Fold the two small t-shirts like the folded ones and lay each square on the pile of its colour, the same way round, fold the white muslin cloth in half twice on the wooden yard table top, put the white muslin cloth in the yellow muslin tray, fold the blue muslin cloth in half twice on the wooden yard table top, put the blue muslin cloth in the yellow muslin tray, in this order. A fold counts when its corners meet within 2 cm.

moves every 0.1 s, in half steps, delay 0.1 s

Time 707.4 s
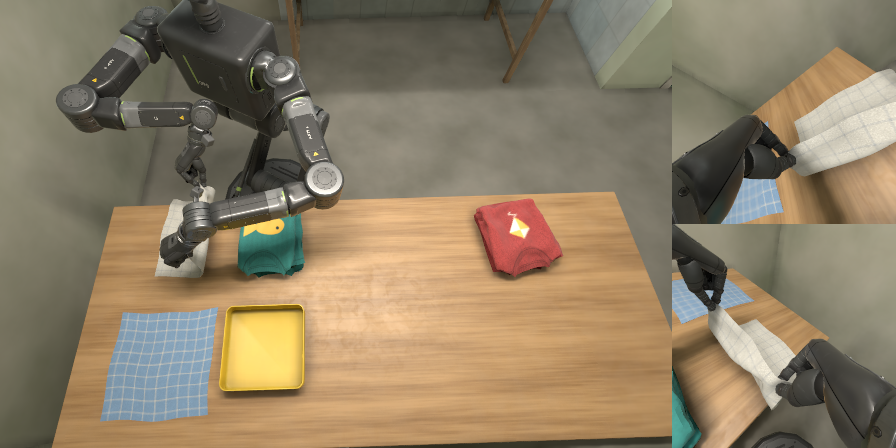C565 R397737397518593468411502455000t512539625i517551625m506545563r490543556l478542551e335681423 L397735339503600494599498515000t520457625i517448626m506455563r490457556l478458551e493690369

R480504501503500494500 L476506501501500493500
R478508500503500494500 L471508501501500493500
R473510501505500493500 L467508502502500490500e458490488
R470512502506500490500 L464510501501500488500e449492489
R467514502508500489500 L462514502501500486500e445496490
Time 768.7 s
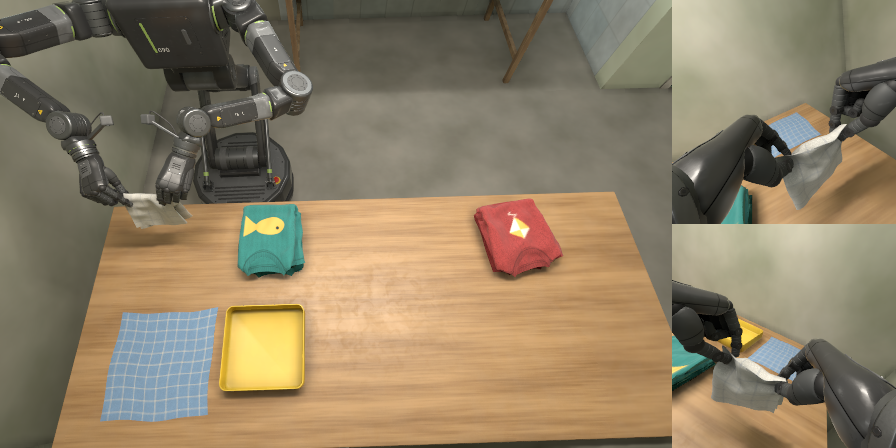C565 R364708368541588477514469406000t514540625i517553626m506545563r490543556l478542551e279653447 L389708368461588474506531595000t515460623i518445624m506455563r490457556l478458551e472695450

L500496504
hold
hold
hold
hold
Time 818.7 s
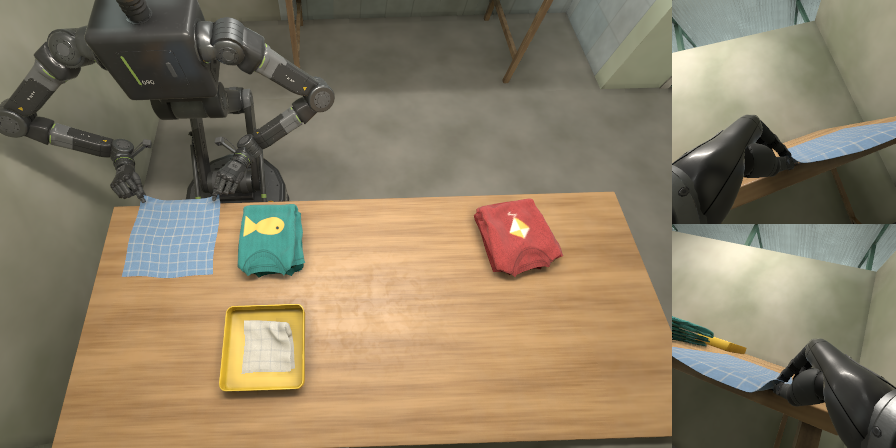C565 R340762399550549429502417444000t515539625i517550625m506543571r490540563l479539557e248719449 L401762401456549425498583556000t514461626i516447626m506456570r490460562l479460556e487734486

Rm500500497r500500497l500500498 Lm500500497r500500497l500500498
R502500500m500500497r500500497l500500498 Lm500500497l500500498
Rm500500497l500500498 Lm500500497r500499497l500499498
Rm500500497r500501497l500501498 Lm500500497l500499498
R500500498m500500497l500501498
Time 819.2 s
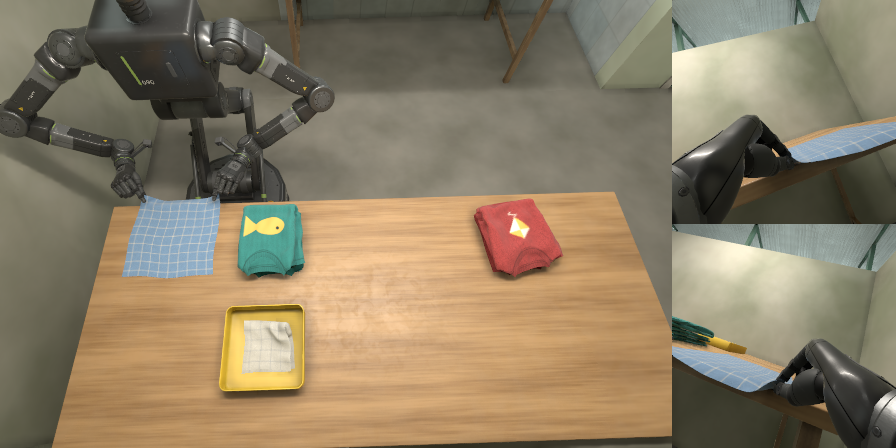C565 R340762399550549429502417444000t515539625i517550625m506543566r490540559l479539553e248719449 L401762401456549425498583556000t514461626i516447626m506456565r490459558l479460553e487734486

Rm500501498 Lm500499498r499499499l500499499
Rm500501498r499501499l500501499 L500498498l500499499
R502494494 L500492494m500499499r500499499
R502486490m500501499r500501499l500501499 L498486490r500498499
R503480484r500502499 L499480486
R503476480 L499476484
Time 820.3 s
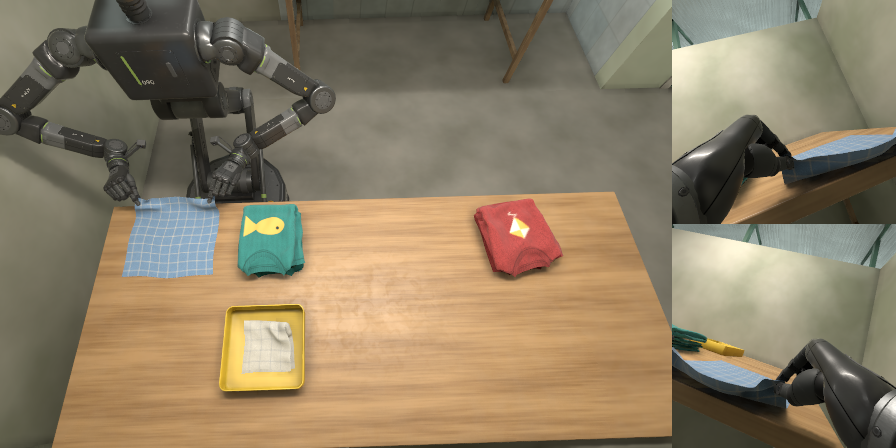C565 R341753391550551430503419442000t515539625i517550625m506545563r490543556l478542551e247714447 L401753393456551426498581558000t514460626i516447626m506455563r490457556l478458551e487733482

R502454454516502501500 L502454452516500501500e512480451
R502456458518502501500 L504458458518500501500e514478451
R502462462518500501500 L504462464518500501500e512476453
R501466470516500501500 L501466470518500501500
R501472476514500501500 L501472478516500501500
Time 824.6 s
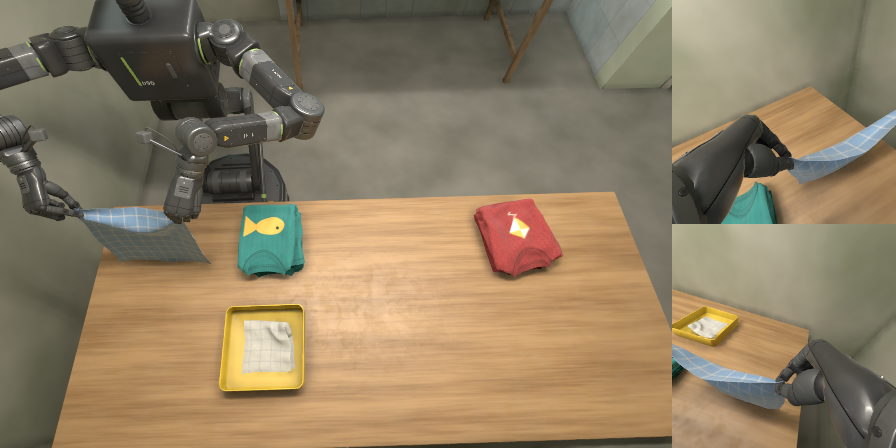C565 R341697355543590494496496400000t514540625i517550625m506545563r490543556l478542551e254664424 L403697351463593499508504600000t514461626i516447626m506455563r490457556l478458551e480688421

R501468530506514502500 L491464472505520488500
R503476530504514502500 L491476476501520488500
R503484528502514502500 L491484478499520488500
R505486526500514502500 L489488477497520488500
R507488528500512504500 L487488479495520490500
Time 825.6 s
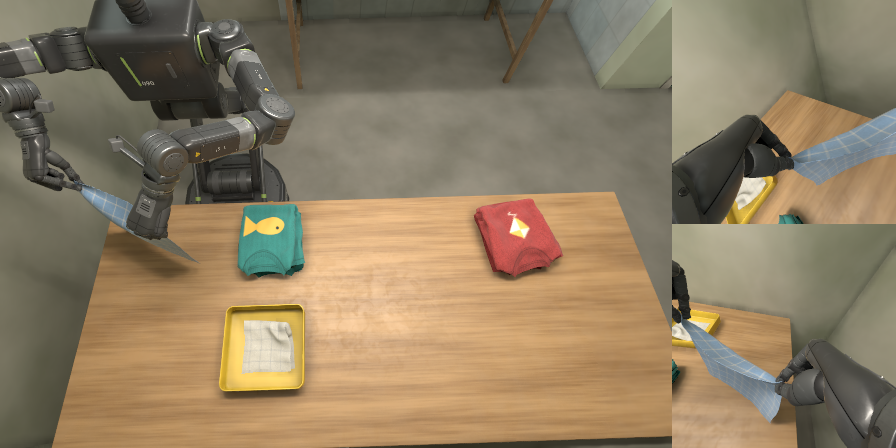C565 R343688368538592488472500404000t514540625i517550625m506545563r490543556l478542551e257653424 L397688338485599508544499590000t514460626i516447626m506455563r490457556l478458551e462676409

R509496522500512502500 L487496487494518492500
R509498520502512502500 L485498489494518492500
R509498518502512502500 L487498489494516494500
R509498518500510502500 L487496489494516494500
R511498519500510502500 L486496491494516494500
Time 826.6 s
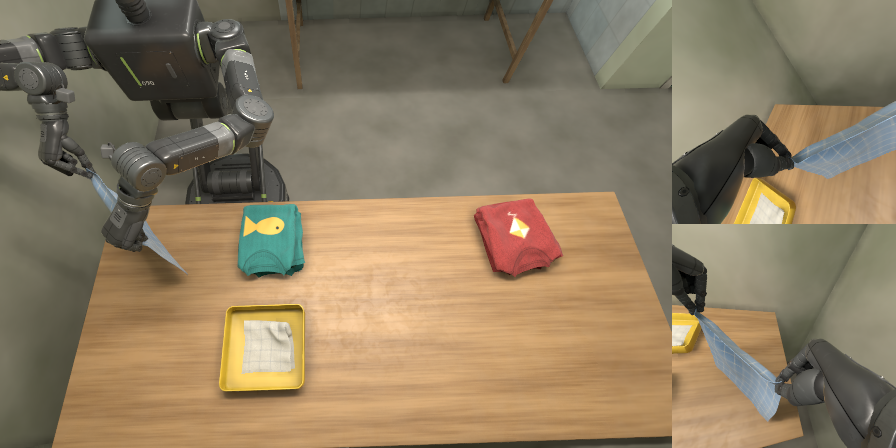C565 R348688377534592482454500411000t514540625i517550625m506545563r490543556l478542551e265646421 L390687331499600501568500573000t514460626i516447626m506455563r490457556l478458551e450672404

R511496513500508500500 L488498493494512496500
R511498513500508500500 L488498495494512496500
R511498513500508500500 L488498495496512496500
R513498513500508500500 L488496495496512496500
R511498513500508500500 L488498497496510496500
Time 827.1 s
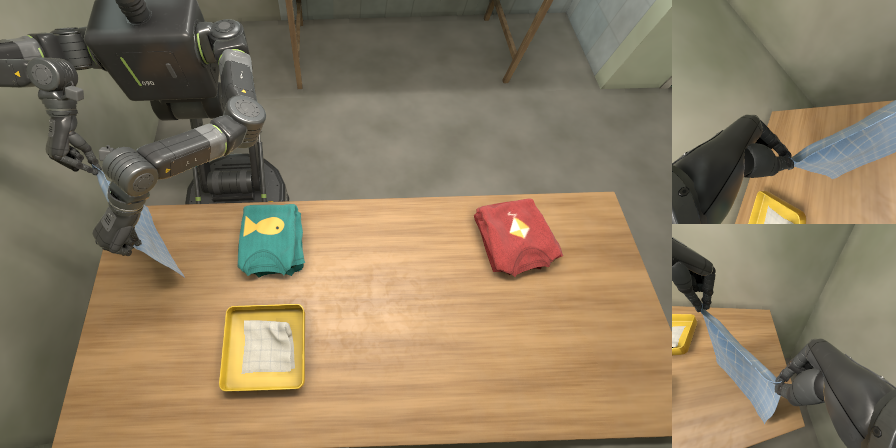C565 R351688380532593480447500415000t513540625i517550625m506545563r490543556l478542551e270643418 L386687329503600497576500565000t514460626i516447626m506455563r490457556l478458551e445671403

L494498500496506498500
hold
hold
L500498502
hold
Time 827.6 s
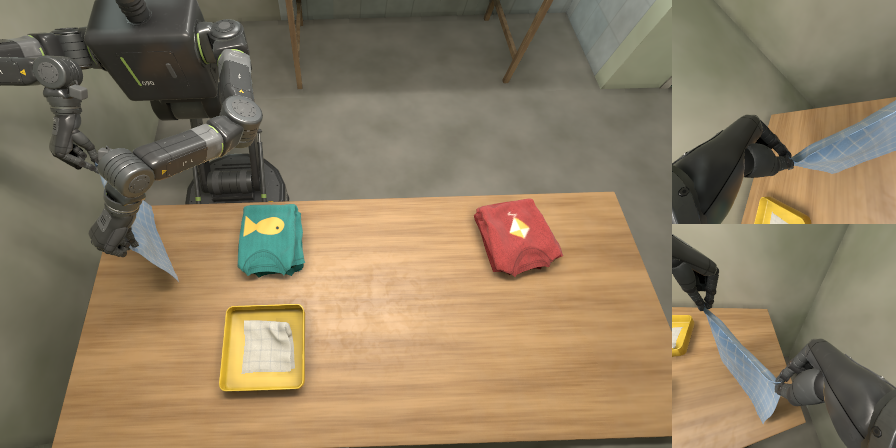C565 R352688381531593479445500416000t513540625i517550625m506545563r490543556l478542551e272642417 L385687329504600495578500562000t514460626i516447626m506455563r490457556l478458551e443671402

hold
R502496504
R502496506 L502496504
hold
hold
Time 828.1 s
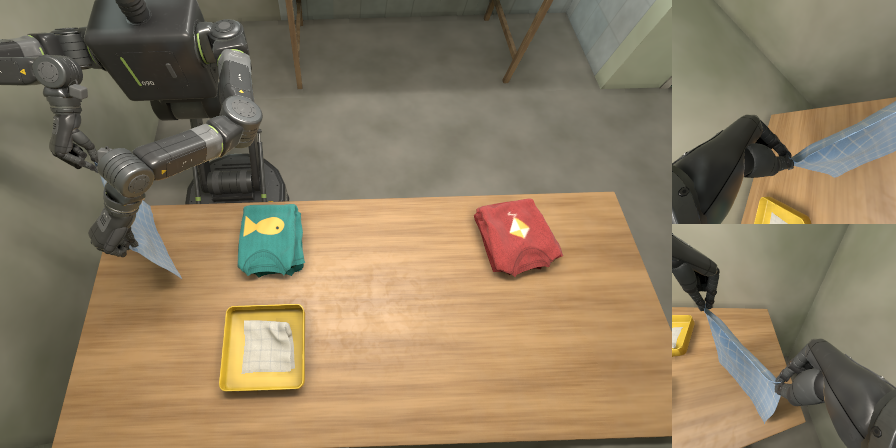C565 R352687381531593479445500416000t513540625i517550625m506545563r490543556l478542551e272641417 L385687329504600495578500562000t514460626i516447626m506455563r490457556l478458551e443671402

hold
hold
hold
hold
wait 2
B499505493
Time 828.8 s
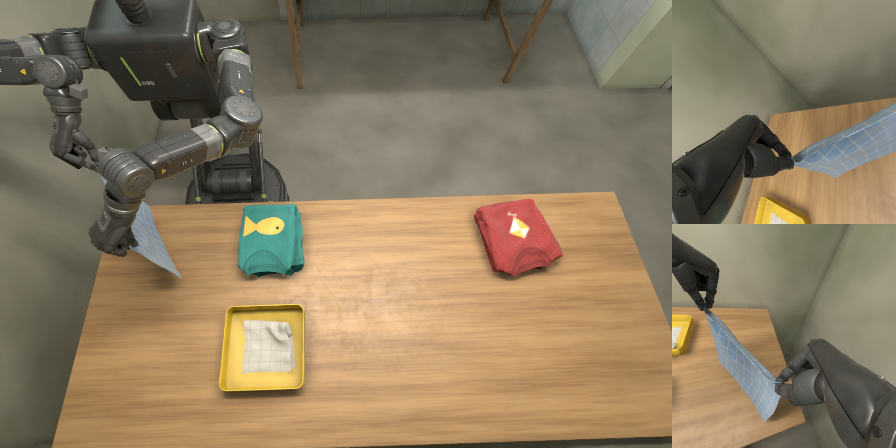C565 R352687381531593479445500416000t513540625i517550625m506545563r490543556l478542551e272641417 L385687329504600495578500562000t514460626i516447626m506455563r490457556l478458551e443671402

B498514481
L504498504 B497524466
B497533453
B496542441
B496548433
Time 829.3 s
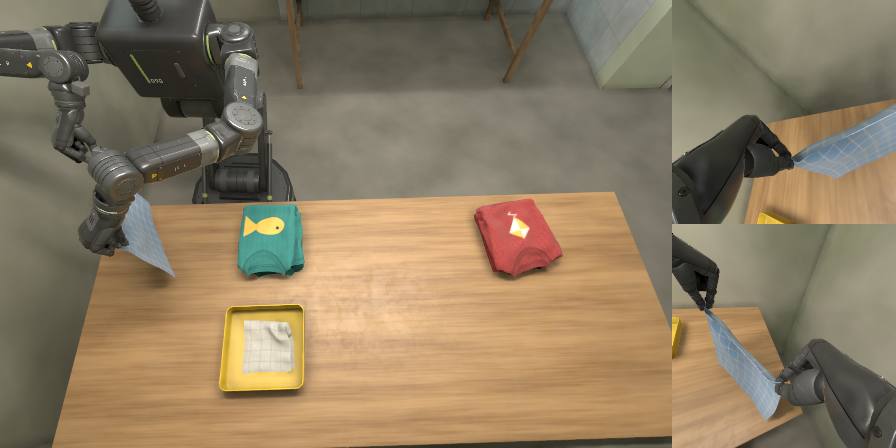C565 R351687385529593476436500423000t513540625i517550625m506545563r490543556l478542551e276641428 L378687330504600494585500553000t514460626i516447626m506455563r490457556l478458551e445671397

B496550429
B496552426
B495550429
B496548432
B496542440
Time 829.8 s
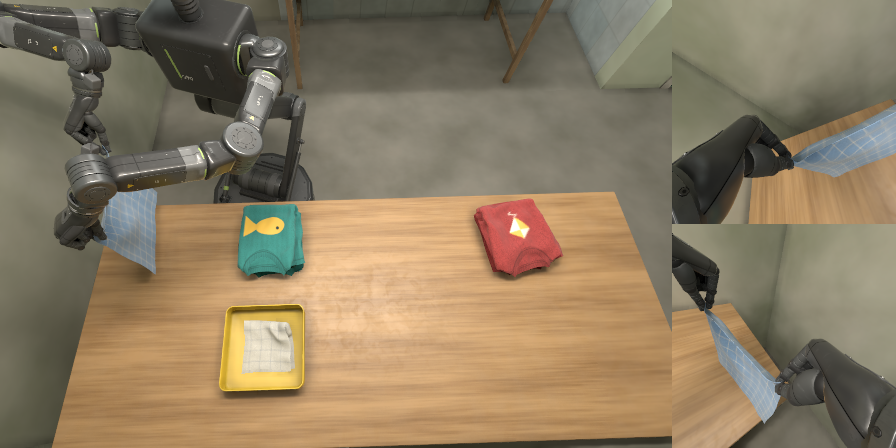C565 R353687395521593469418500443000t513540625i517550625m506545563r490543556l478542551e291642456 L364687334502600494596500529000t514460626i516447626m506455563r490457556l478458551e446671383

B497534451
B497525464
B498515479
hold
hold
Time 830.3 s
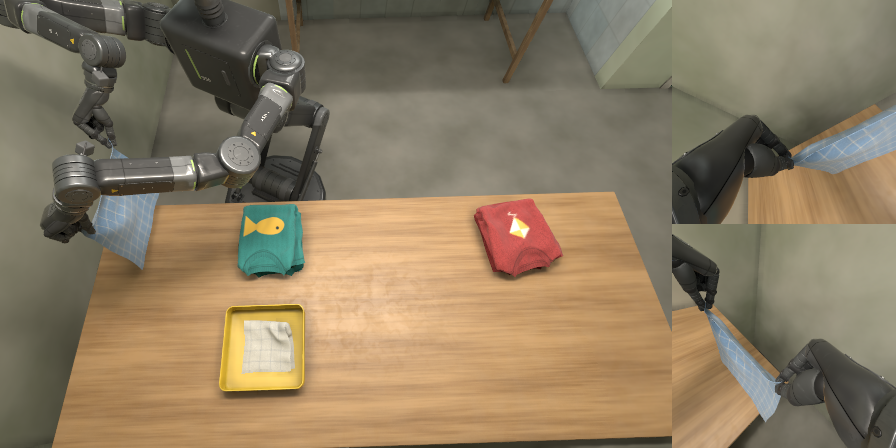C565 R355687400517593467411500455000t513540625i517550625m506545563r490543556l478542551e303642471 L358688338501600494599500515000t514460626i516447626m506455563r490457556l478458551e444671373

hold
hold
hold
hold
hold
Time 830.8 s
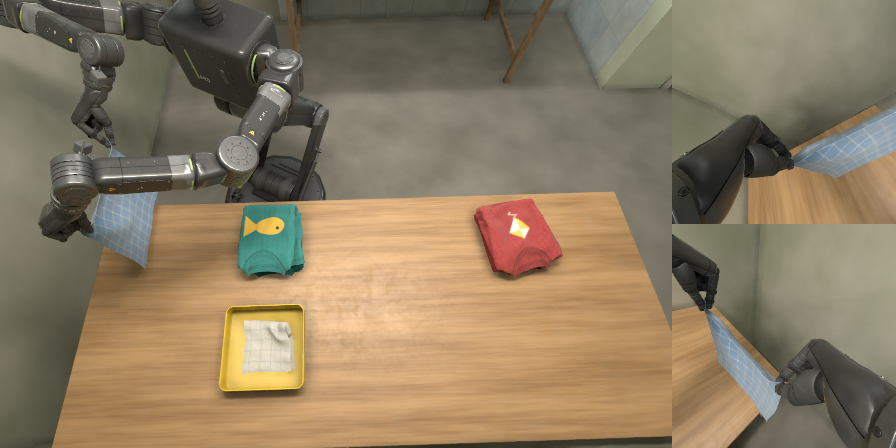C565 R354687400517593466411500455000t513540625i517550625m506545563r490543556l478542551e303641471 L357687338501600493599500515000t514460626i516447626m506455563r490457556l478458551e444671373

hold
hold
hold
hold
hold
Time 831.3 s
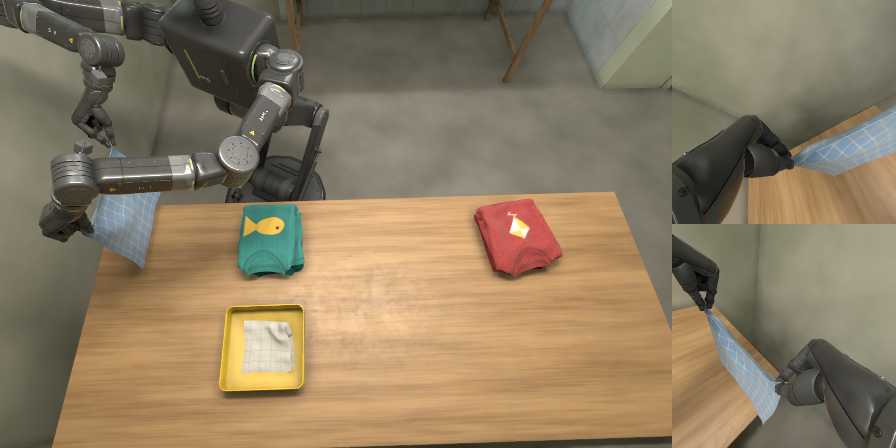C565 R354687400517593466411500455000t513540625i517550625m506545563r490543556l478542551e303641471 L357687338501600493599500515000t514460626i516447626m506455563r490457556l478458551e444671373

hold
hold
hold
hold
hold
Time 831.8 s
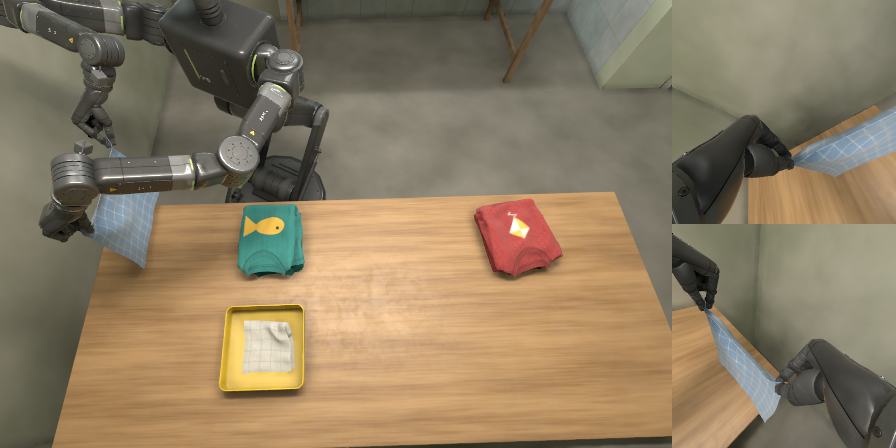C565 R354687400517593466411500455000t513540625i517550625m506545563r490543556l478542551e303641471 L357687338501600493599500515000t514460626i516447626m506455563r490457556l478458551e444671373

hold
R496502500 L496498502
R489504501 L491500500
R487506500 L487502500
R486506498 L487504500
R486508498 L487506497
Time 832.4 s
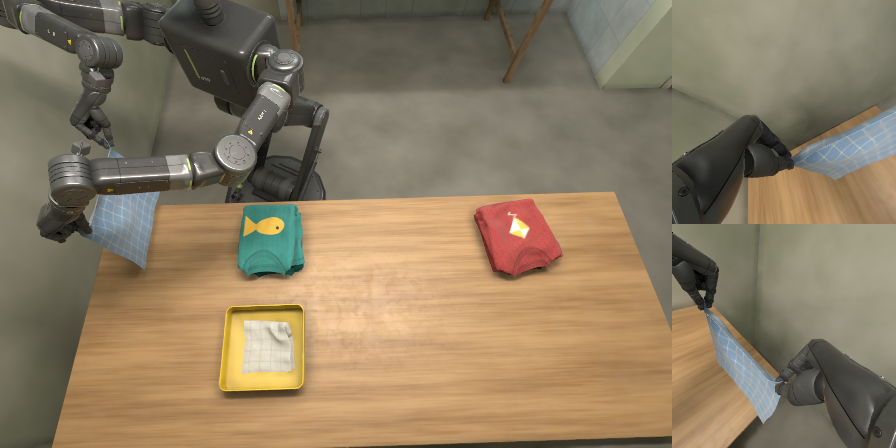C565 R352689400517593466411500455000t513540625i517550625m506545563r490543556l478542551e302643472 L355688338501600494599500515000t514460626i516447626m506455563r490457556l478458551e442671374

R487510500 L487506497
R488512499 L488508499
R488514499 L488510499
R489516501 L490514498
R491518500 L493514499
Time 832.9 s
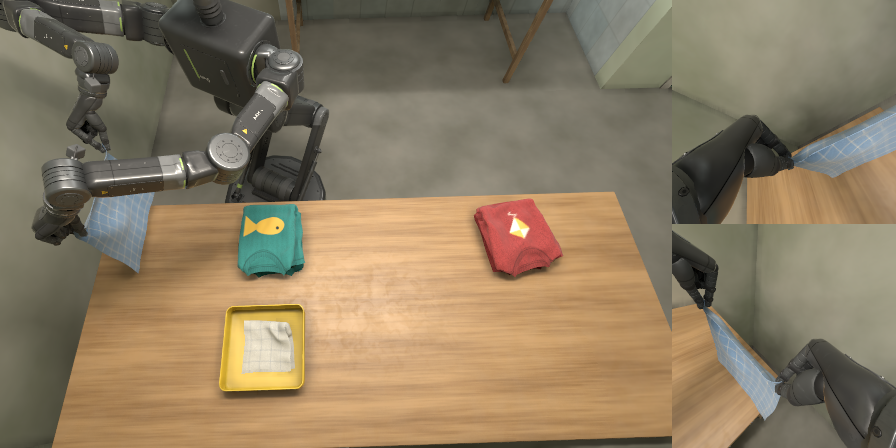C565 R348692399517593466411500455000t513540625i517550625m506545563r490543556l478542551e300646474 L351690337501600493599500515000t514460626i516447626m506455563r490457556l478458551e438671375

R496522500 L498518501498498501500
R501526502 L501522502
R504528503499500503500 L503528501499500503500
R504528500 L504528500
R510524502499500503500 L510524502500500504500
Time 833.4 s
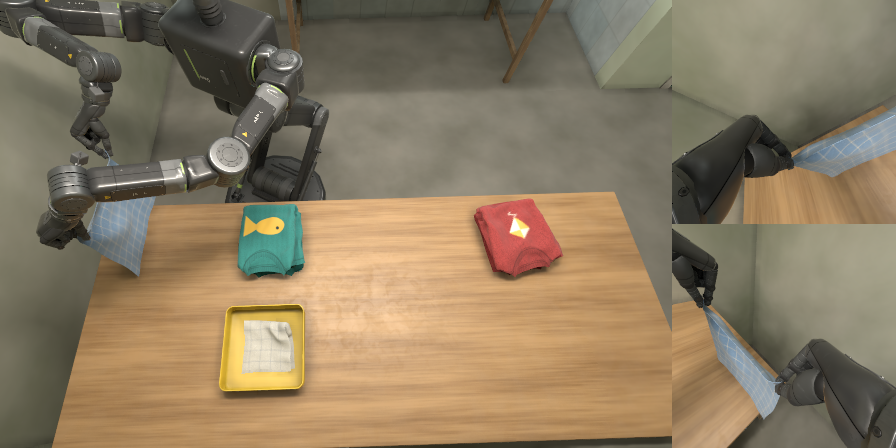C565 R346699399516593466411499455000t513540625i517550625m506545563r490543556l478542551e298650474 L350696337500600493599501516000t514460626i516447626m506455563r490457556l478458551e439675375

R517516503497500504500 L517518503
R529510503e517488476 L529510503500500504500
R538508503497500504500e523488466 L538506503500500504500
R540508504498500505500e523492461 L542508503500500504500
R538510503e526494462 L539510502500500504500
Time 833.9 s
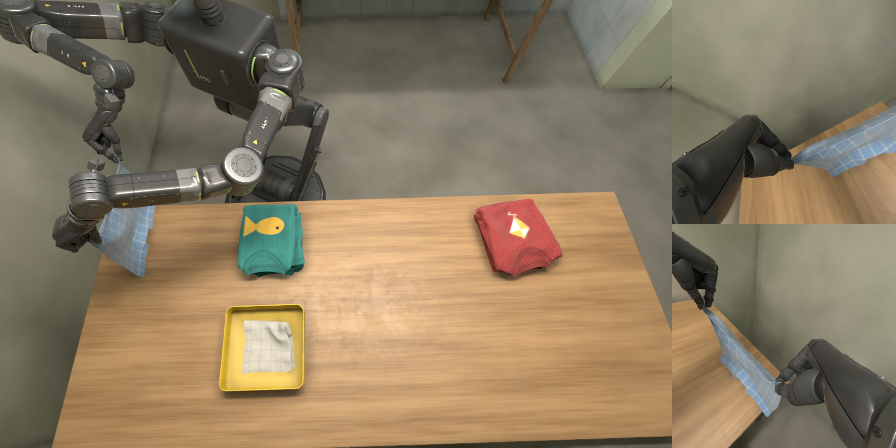C565 R351704399514592465411496455000t513540625i517550625m506545563r490543556l478542551e301649468 L355701337497600493599504516000t514460626i516447626m506455563r490457556l478458551e447681372

R533510503499500503500e523498466 L533510503
R529510503497500504500e522498469 L529510503499500503500
R525510505497500504500 L524508503497500504500
R525512505 L524512503500500504500
R522512504499500503500 L522512504
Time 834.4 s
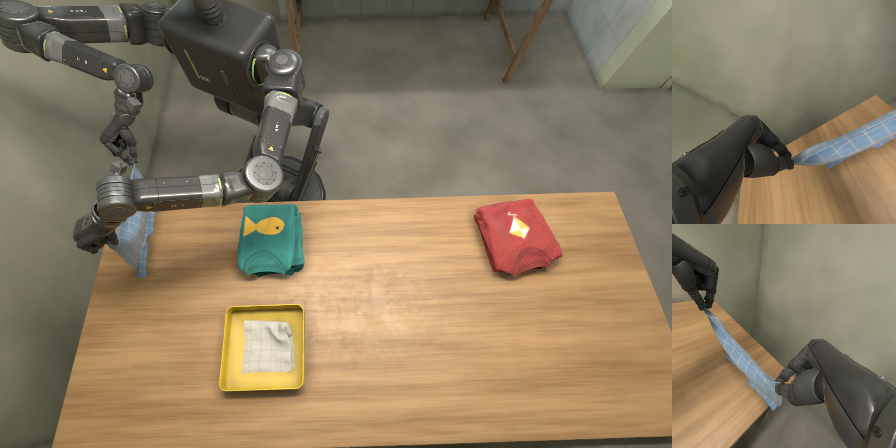C565 R360707400511592463411492455000t513540625i517550625m506545563r490543556l478542551e307648459 L363704338494599492598508516000t514460626i516447626m506455563r490457556l478458551e457686370

R519510502497500504500 L521510503499500503500
R517508503 L519510502499500503500
R517508503499500503500 L515508503499502503500
R515508503499500503500 L513506504499502503500
R513508504 L513508503499500503500
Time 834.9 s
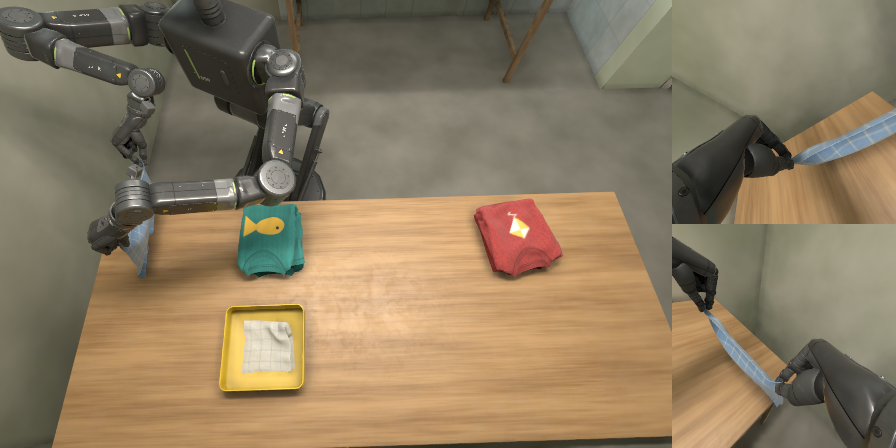C565 R365710400508592462411490455000t513540625i517550625m506545563r490543556l478542551e312649453 L368708338491599492598510515000t514460626i516447626m506455563r490457556l478458551e464690370

R511508503499500503500 L513508503
R510506502 L513506503499500503500
hold
R504500503
hold
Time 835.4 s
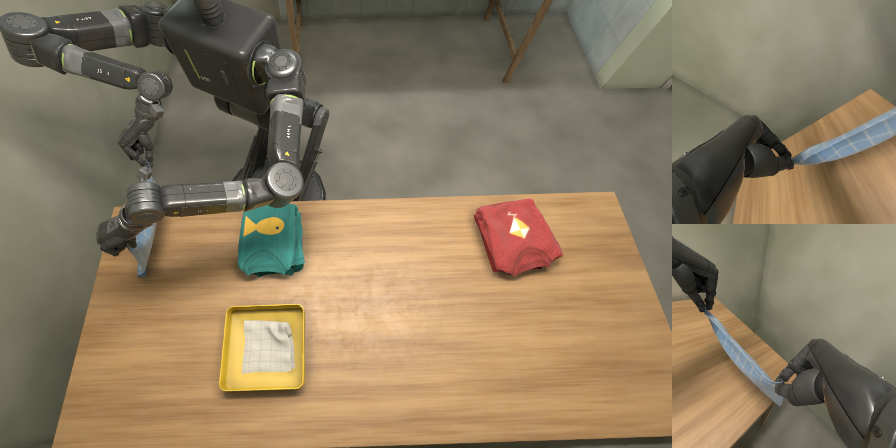C565 R367712400507592462412488455000t513540625i517550625m506545563r490543556l478542551e315650449 L371710338489599491598513515000t514460626i516447626m506455563r490457556l478458551e468692370

hold
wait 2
R499496503
R497496504 L499498503
R497498504 Le502492499
hold
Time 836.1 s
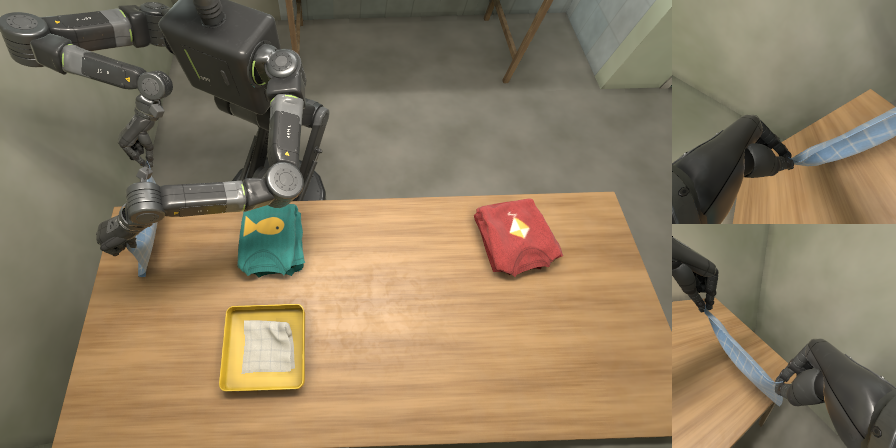C565 R367712400507592462412488455000t513540625i517550625m506545563r490543556l478542551e314650449 L371710338489599491598513515000t514460626i516447626m506455563r490457556l478458551e468692370

hold
hold
hold
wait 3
R504500503498500501500 L504500503
R508504503 L508504503
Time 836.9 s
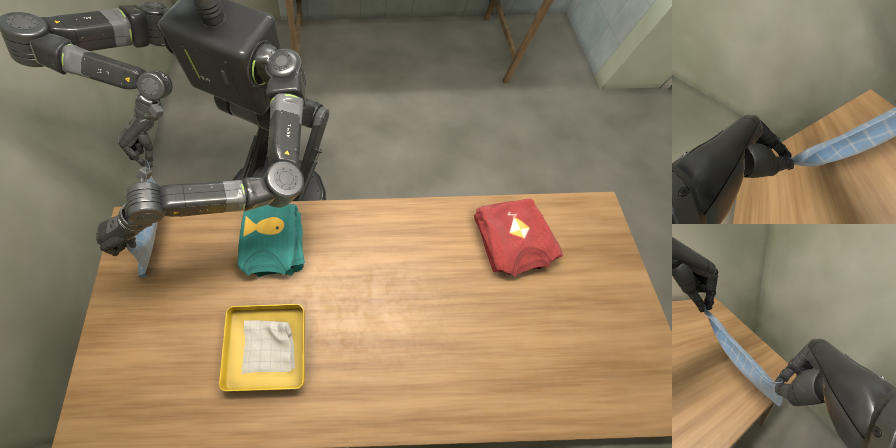C565 R367712400507592462412488455000t513540625i517550625m506545563r490543556l478542551e314650449 L371710338489599491598513515000t514460626i516447626m506455563r490457556l478458551e468691370

R513508503 L513508503501500502500
R515508503499500503500 L513508503
R515510503 L514508502499500503500
R515510503 L515510503
R518512504498500501500 L520514503499500503500
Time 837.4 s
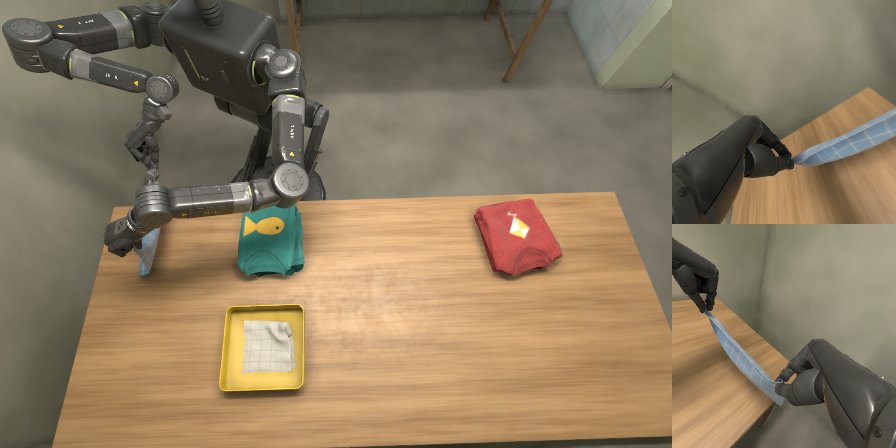C565 R370715400505592461412486455000t513540625i517550625m506545563r490543556l478542551e318651445 L374713338487599491598514515000t514460626i516447626m506455563r490457556l478458551e471693370

R521512505497500504500 L520514503499500503500
R524514503 L524514503499500503500
R526516502499500503500e534506474 L524516503499500503500
R527518504499500503500e538504474 L529518503499500503500
R530520505497502504500e538512469 L530520505500500504500
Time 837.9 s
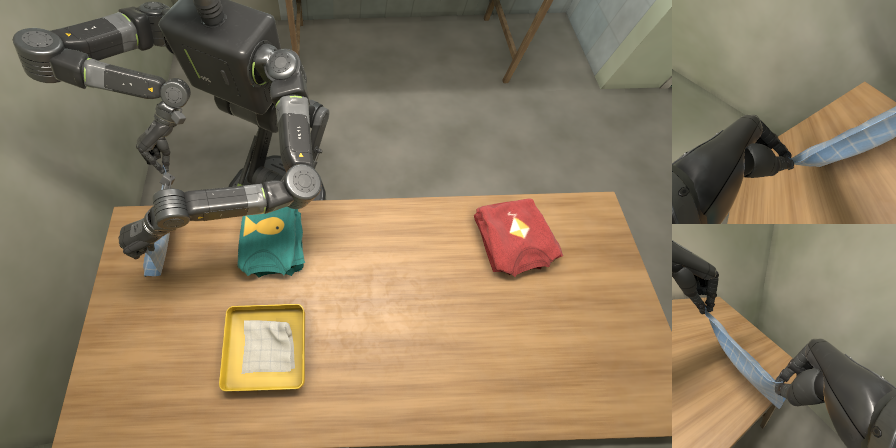C565 R376719400503592460412483455000t513540625i517550625m506545563r490543556l478542551e324653439 L380717339485598490597516515000t514460626i516447626m506455563r490457556l478458551e479697372

R531520504e541516470 L531522504
R531520504499500503500e540516473 L531522504499500503500
R532520506499500503500 L531520504499500503500
R530520507497500504500 L531520504500500504500
R530520507e533538476 L531520504
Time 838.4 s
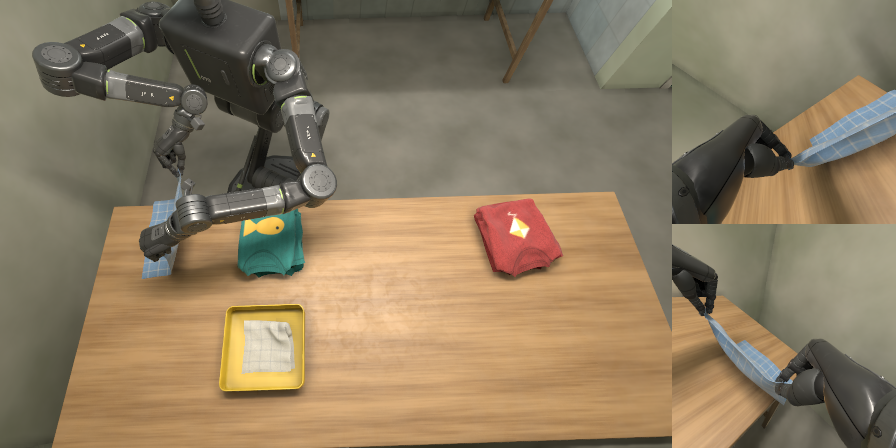C565 R385725401500591459412480456000t513540625i517549625m506545563r490543556l478542551e335657431 L388723339482598490597520516000t514460626i516447626m506455563r490457556l478458551e488701375

R531520504499500503500e528550477 L531520504499500503500
R529518503498500501500e521554480 L527516504499500503500
R527516504496500502500e525534483 L527514504499500503500
R525514505e531516486 L525514505
R523512506499500503500e535504489 L523512506499500503500
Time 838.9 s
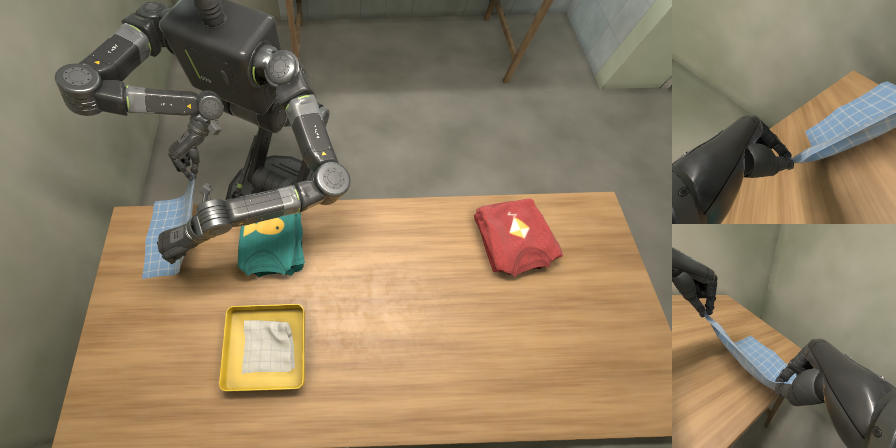C565 R393730401498590457413478456000t513540625i517549625m506545563r490543556l478542551e343667426 L396729339479597490596523515000t514460626i516447626m506455563r490457556l478458551e497703378

R521512505e534502492 L520510503
R518510504498500501500 L517508503
R514508502 L515508503
R512506501500498500500 L513506504
R512504501501498502500 L513506503499500503500
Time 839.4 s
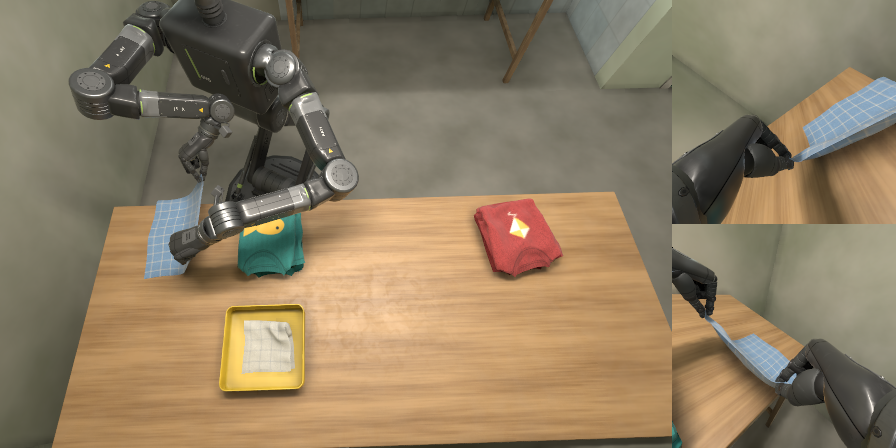C565 R398733401497590457413476456000t513540625i517549625m506545563r490543556l478542551e350669423 L401732340478597490596524515000t514460626i516447626m506455563r490457556l478458551e502704381

R512504501 L511504503
L508502503
hold
hold
hold
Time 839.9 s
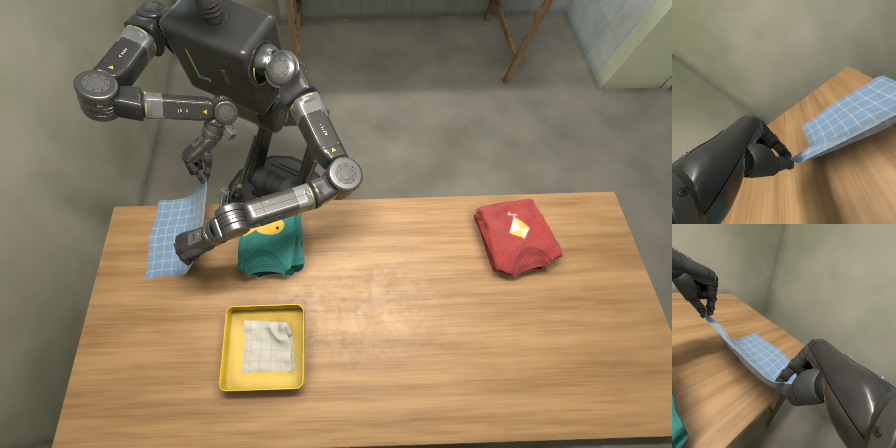C565 R400734401497590457414476455000t513540625i517549625m506545563r490543556l478542551e353670423 L403733340477597489596525515000t514460626i516447626m506455563r490457556l478458551e505704382

hold
L499496503
hold
L497496504
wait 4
R495498503501500497500 L494498501501500497500e491508491
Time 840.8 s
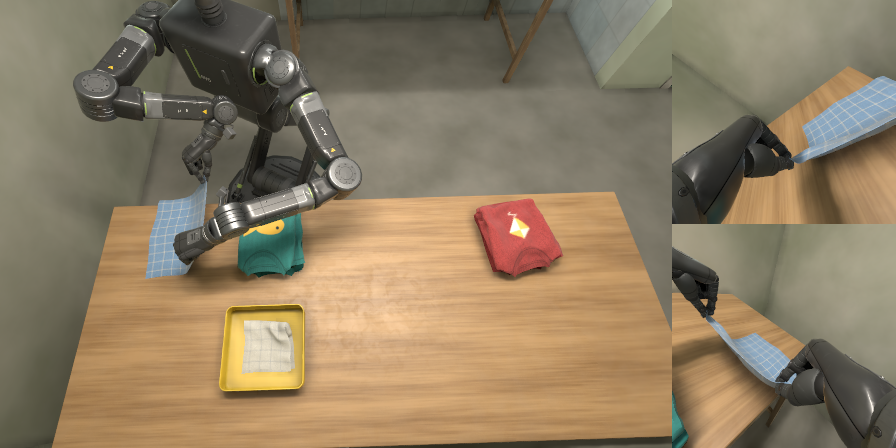C565 R400734401497590457414476455000t513540625i517549625m506545563r490543556l478542551e352670423 L403733340477597489596525515000t514460626i516447626m506455563r490457556l478458551e505704382

R488500504502500495500 L487500500501500493500
R481502503502502495500 L483502502501500493500
R483498502502500495500e471508506 L482496500499500494500
R483502502504500494500e468516507 L483502502501500493500
R483502502503500492500e469518509 L482502500501500493500
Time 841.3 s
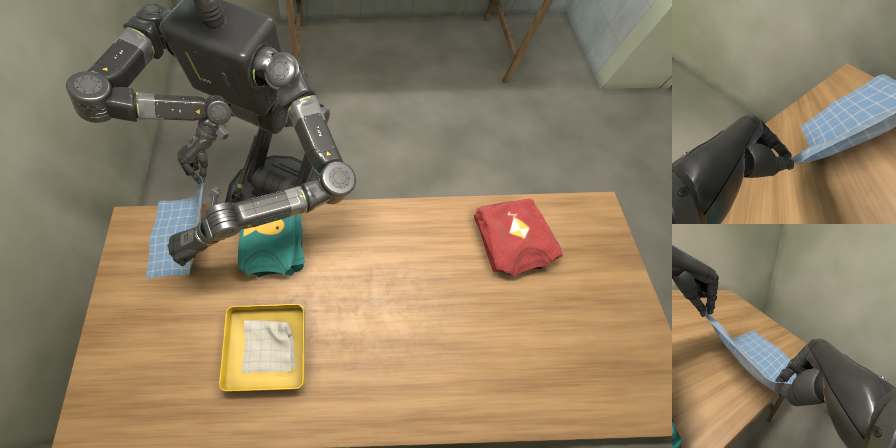C565 R397735401501591459413481455000t513540625i517549625m506545563r490543556l478542551e347671424 L400733340482598490597520515000t514460626i516447626m506455563r490457556l478458551e501705380

R479502499503500492500e461518511 L481502498500500491500
R479502499504500491500e462518513 L479504499502500490500
R478504500504500491500 L478504500502500490500
R476504501504500491500 L476504501501500488500
R473506500506500490500 L474504502501500488500
